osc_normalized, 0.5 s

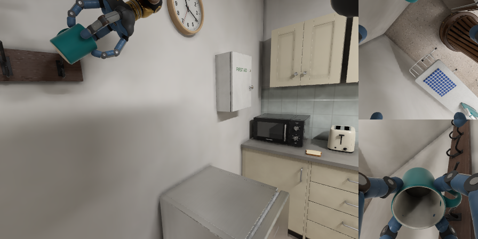R 679 221 814, 17 81 -56, 98 -19 3, 70, tips 0 -45 178, 45 1 178, 2 45 178, -45 -1 178. L 563 381 888, 0 0 -100, 0 -100 0, 195, tips 0 110 179, 110 0 179, 0 -110 179, -110 0 179. Camera 104 395 633, 71 -68 -17, -70 -71 -6

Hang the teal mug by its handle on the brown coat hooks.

[0.167, 0.116, -0.056, 0.218, 0.007, -0.264, 0.43, 0.000, 0.000, 0.000, 0.000, 0.000, 0.000, 0.000, 0.000, 0.000, 0.000, 0.000, 0.000, -0.001, 0.001, 0.000, 0.000, 0.000, 0.000, -1.00, 0.000, 0.000, 0.000, 0.000, 0.000, 0.000, 0.000, 0.000, 0.000, 0.000, 0.000, 0.000]
